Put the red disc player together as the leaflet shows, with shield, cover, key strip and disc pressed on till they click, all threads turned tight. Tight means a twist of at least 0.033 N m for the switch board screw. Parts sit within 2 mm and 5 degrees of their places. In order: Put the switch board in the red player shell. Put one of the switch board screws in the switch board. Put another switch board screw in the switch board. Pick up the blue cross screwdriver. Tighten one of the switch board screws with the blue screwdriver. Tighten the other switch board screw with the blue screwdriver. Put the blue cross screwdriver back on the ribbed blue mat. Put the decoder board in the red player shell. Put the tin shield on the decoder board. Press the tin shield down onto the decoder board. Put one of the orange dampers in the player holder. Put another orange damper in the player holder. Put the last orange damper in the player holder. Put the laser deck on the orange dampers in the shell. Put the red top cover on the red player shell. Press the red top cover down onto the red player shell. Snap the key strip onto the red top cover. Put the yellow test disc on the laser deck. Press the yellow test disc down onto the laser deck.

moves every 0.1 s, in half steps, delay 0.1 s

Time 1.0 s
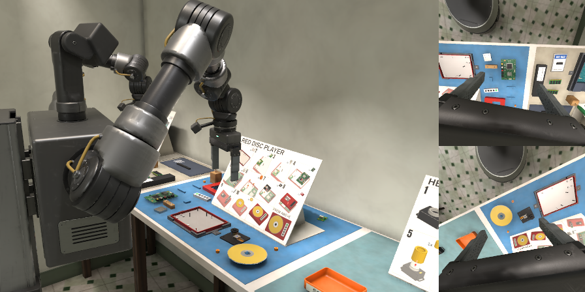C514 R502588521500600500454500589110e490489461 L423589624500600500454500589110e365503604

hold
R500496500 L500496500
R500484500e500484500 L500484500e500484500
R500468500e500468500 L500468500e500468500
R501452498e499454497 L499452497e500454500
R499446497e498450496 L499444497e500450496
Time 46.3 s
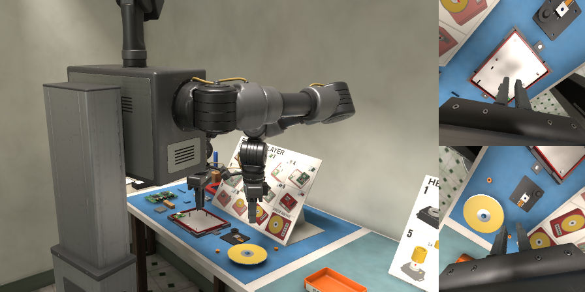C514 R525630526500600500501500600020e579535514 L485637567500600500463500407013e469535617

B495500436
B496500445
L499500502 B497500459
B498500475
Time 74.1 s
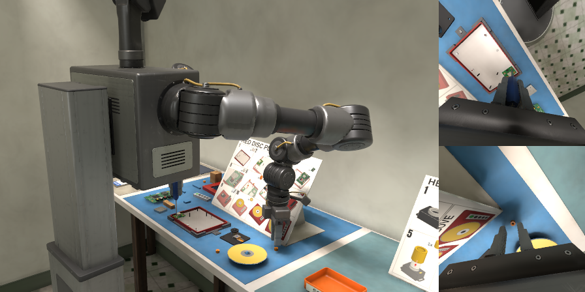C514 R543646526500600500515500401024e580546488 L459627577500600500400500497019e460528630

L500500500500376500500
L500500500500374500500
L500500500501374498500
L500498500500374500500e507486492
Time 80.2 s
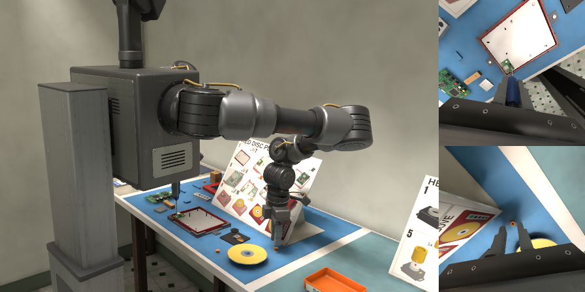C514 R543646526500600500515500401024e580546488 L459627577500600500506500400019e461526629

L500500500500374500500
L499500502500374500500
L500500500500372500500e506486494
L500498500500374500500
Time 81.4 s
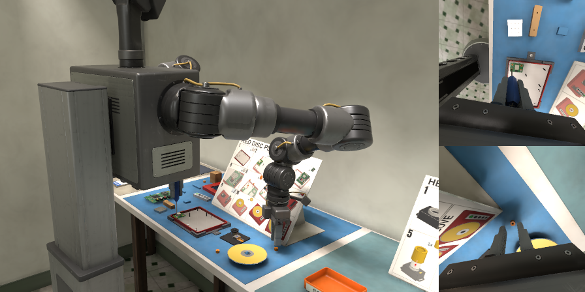C514 R543646526500600500515500401024e580546488 L459628577500600500585500553019e464522627

hold
hold
hold
L500504500499550502500
L500502500499598502500
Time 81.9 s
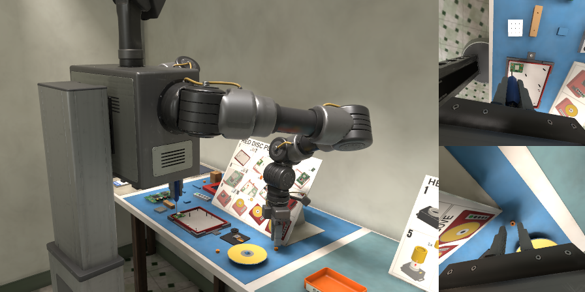C514 R543646526500600500515500401024e579546488 L459628577500600500585500553019e464522627

L500502500500628500500
L498502499500630500500
L498502499500632500500e499516502
L500502500500630500500
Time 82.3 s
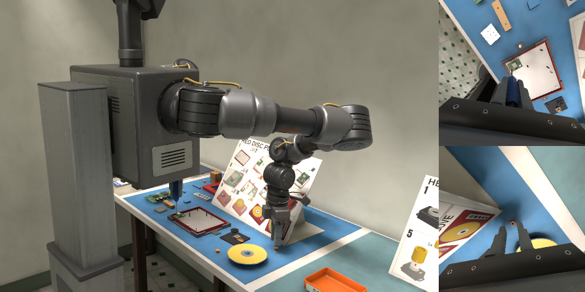C514 R543646526500600500515500401024e579546488 L460628577500600500596500473019e462525628

L500502500500630500500
L498502499500630500500e495512504
L498502499500632500500
L498502499500632500500
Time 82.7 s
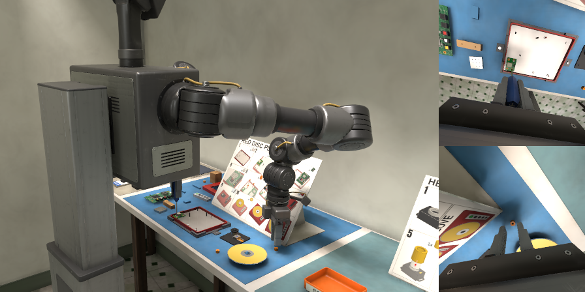C514 R543646526500600500515500401024e580547488 L459628577500600500541500409019e462527629

L500502500499630502500e493516508
L498502499499630502500
L498502499499630502500
L498502499500630500500e498512503
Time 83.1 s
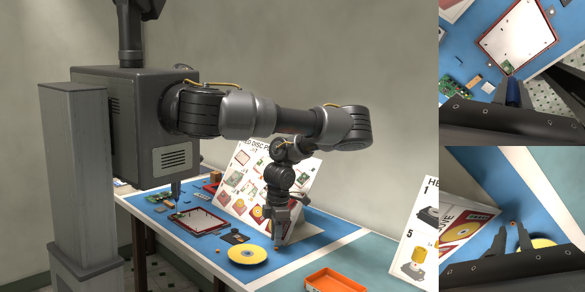C514 R543646526500600500515500401024e580546488 L460628577500600500456500410019e460530630

L498502499500630500500
L498502499499628502500
L498502499499630502500e491516508
L498502499499628502500
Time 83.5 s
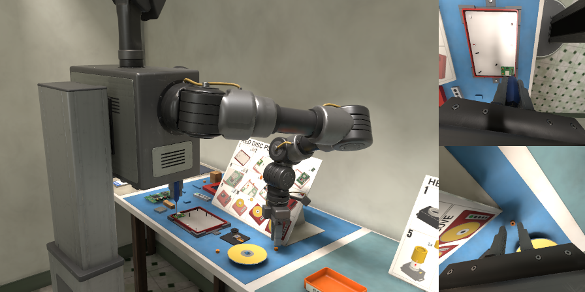C514 R543646526500600500515500401024e580546488 L459628577500600501403500476019e459532631

L498502499499628502500e494512506
L498502499499628502500
L497502501499628502500e491510508
L497502501499622502500
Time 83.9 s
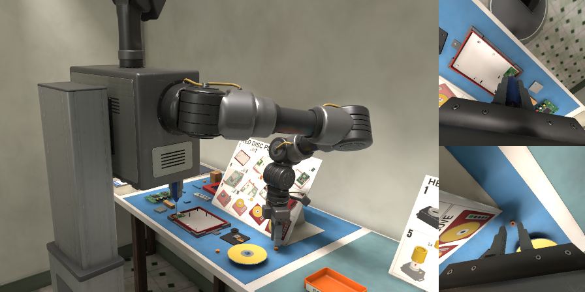C514 R543646526500600500515500401024e580546488 L459628577500600500419500558019e458535632

L497496501500582500500
L498492499
L498490499499498502500
L501494498499474502500
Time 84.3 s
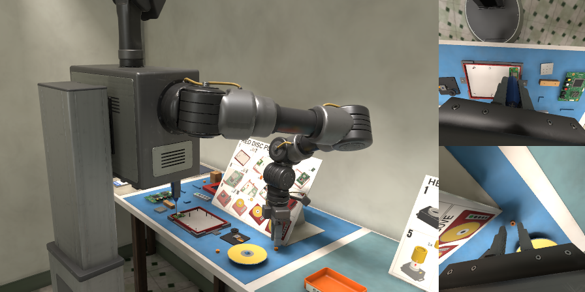C514 R543646526500600500515500401024e580546488 L459627577501600500454500589019e458534632

L500498500500436500500
L500498500500400500500e507484495
L500498500500380500500
L500498500500376500500
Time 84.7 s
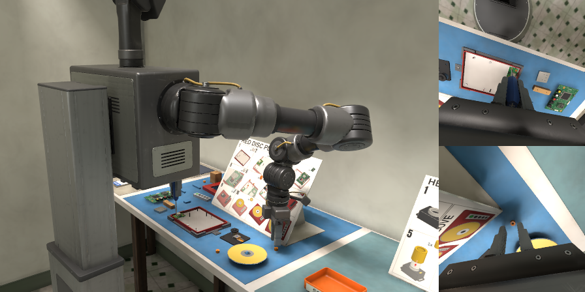C514 R543646526500600500515500401024e580547488 L459627577500600500418500557019e458532632

L501498498500376500500
L500500500500374500500e511484493
L500500500500374500500
L500500500500372500500
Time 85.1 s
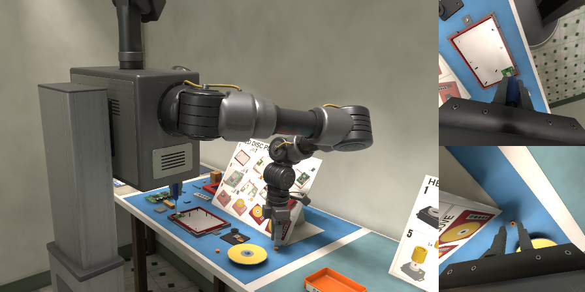C514 R543646526500600500515500401024e580546488 L459627577500600500403500476019e460529631

L501502498500372500500
L500500500500374500500e509488492
L500500500500376500500
L500498500500374500500
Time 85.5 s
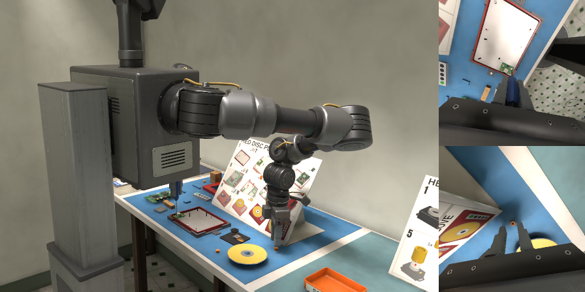C514 R543646526500600500515500401024e580546488 L459627577500600500454500411019e461527630

L500498500500374500500e507488492
L499500502500374500500
L500500500500374500500
L500500500500374500500e507486492
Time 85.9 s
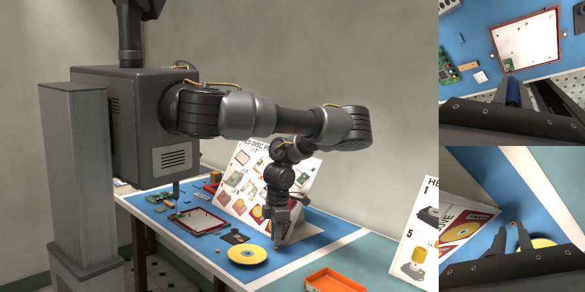C514 R543646526500600500515500401024e580546488 L459627577500600500537500407019e461526629

L500500500502374501500
L500500500500374500500
L500498500500374500500e506484494
L499498502500374500500
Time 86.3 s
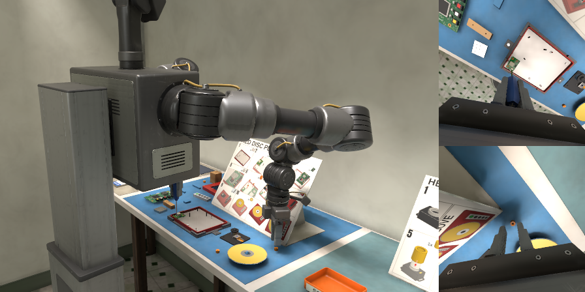C514 R543646526500600500515500401024e580547488 L460627577500600500594500467019e463523628

L499500502500374500500
L498504499500382500500
L500508500500422500500
L500510500500466500500
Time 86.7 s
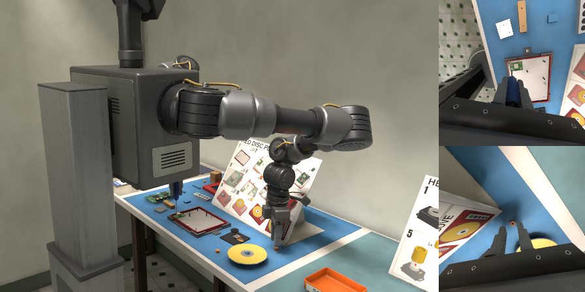C514 R543646526500600500515500401024e580546488 L459627577500600500589500546019e464522627

L500508500
hold
hold
L500502500500546500500
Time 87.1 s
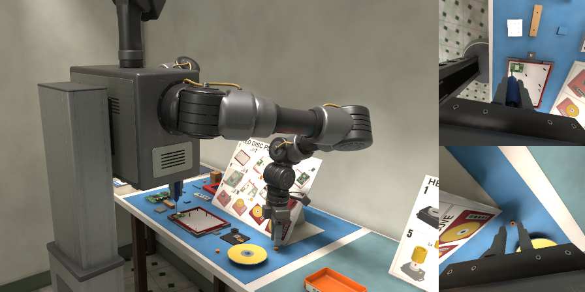C514 R543646526500600500515500401024e580546488 L459628577500600500585500552019e463523627

L500504500500594500500
L500504500500622500500
L500504500500626500500
L500504500500626500500
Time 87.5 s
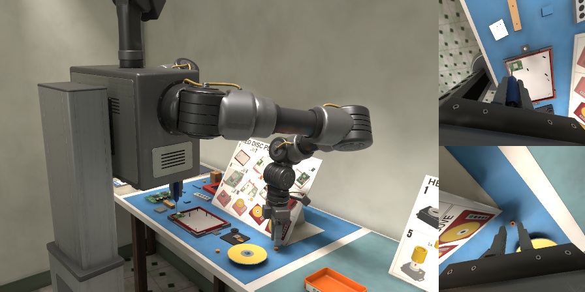C514 R543646526500600500515500401024e580546488 L459628577500600500600500496019e462525628

L500504500500626500500
L500504500500626500500e494514506
L500504500500628500500
L500504500500628500500
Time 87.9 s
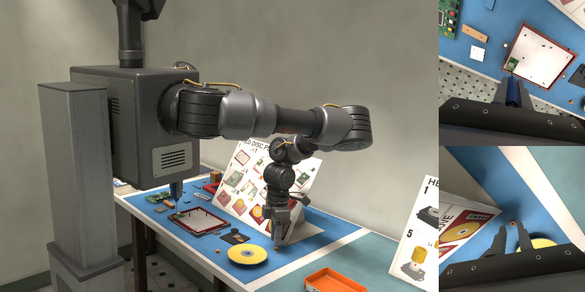C514 R543646526500600500515500401024e580546488 L460628577500600500564500423019e461528629

L498504499500626500500e498514503
L498504499500626500500
L498504499499626502500
L500504500499626502500
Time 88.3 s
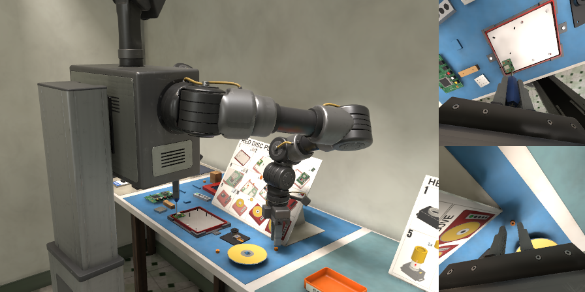C514 R543646526500600500515500401024e579546488 L459628577500600501495501400019e461529629

Re502500501 L498504499499620502500e493512505
L498504499500596500500
L498504499500568500500
L498504499499548502500
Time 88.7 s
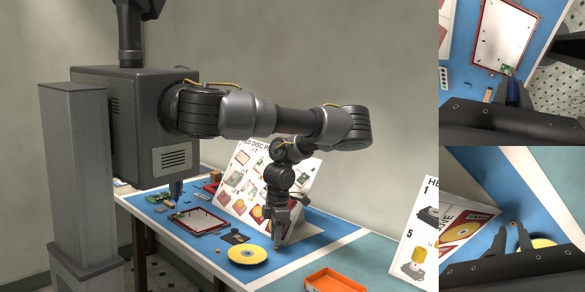C514 R543646526500600500515500401024e580546488 L459628577500600501424501435019e460531630

L500504500499542502500
L498504499497542501500
L498504499497542501500
L498504499500544500500
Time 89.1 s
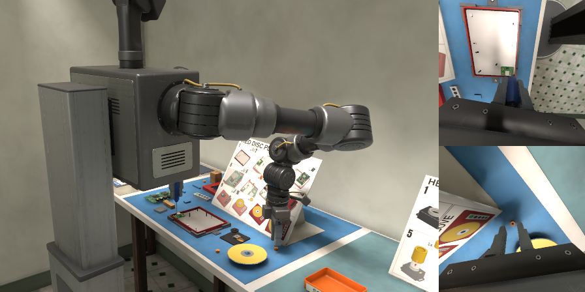C514 R543646526500600500515500401024e580546488 L459628577500600500409500459019e459532631

L498504499500544500500
L498504499500544500500e501504503
L498504499499540502500
L498504499499532502500
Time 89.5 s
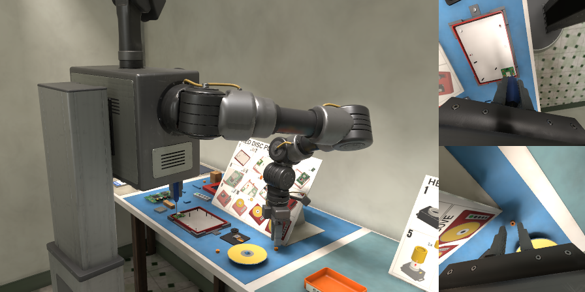C514 R543646526500600500515500401024e580546488 L459628577501600501401501483019e459533631

L498504499499524502500
L500500500500500500500
hold
hold
